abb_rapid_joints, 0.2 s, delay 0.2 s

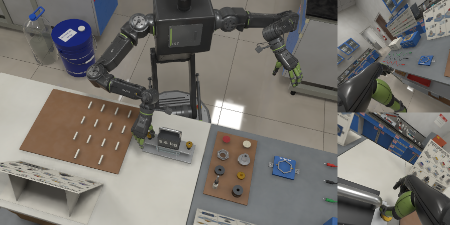R joints 67 46 -66 105 39 -93 86, 555 -237 103, 6 7 -100, 83 -56 1, 37, tips 31 12 124, 15 84 125, 6 44 74, -10 40 66, -22 39 60. L joints 13 84 16 134 55 -96 64, 401 423 268, 22 13 -97, -83 -49 -25, 96, tips 15 12 123, 21 -106 124, 4 -106 125, -13 -107 122, -28 -104 102. Torso joints 422. Base. Camera 1348 -261 1510, -55 9 -83, 13 99 2
T_ROB_R: MoveAbsJ [67.4,45.6,-66.3,104.6,39.0,-93.2,85.8], vmax, fine, tool0;
T_ROB_R: g_MoveTo 37.5;
T_ROB_R: Set_thumb [30.8,11.6,123.6];
T_ROB_R: Set_index [15.4,84.4,124.9];
T_ROB_R: Set_middle [6.1,43.7,74.2];
T_ROB_R: Set_ring [-9.7,39.9,65.9];
T_ROB_R: Set_little [-21.5,38.7,59.8];
T_ROB_L: MoveAbsJ [12.5,84.2,15.8,134.1,55.5,-95.9,63.8], vmax, fine, tool0;
T_ROB_L: g_MoveTo 96.0;
T_ROB_L: Set_thumb [15.0,12.0,123.1];
T_ROB_L: Set_index [21.1,-105.7,124.2];
T_ROB_L: Set_middle [4.0,-106.2,125.3];
T_ROB_L: Set_ring [-12.5,-106.9,121.5];
T_ROB_L: Set_little [-28.1,-104.4,102.2];
Set_torso [422.4];
Set_base [0.0,0.0,0.0];

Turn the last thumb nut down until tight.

T_ROB_R: MoveAbsJ [67.0,45.1,-66.6,106.6,38.9,-95.1,85.7], vmax, fine, tool0;
T_ROB_R: g_MoveTo 41.6;
T_ROB_R: Set_thumb [-4.4,7.3,120.4];
T_ROB_R: Set_index [15.7,84.7,124.9];
T_ROB_R: Set_middle [6.0,43.7,74.3];
T_ROB_R: Set_ring [-9.7,39.9,65.6];
T_ROB_R: Set_little [-21.3,38.7,59.9];
T_ROB_L: MoveAbsJ [12.5,83.8,16.3,134.3,55.5,-96.4,63.6], vmax, fine, tool0;
Set_base [0.0,-0.4,-0.1];
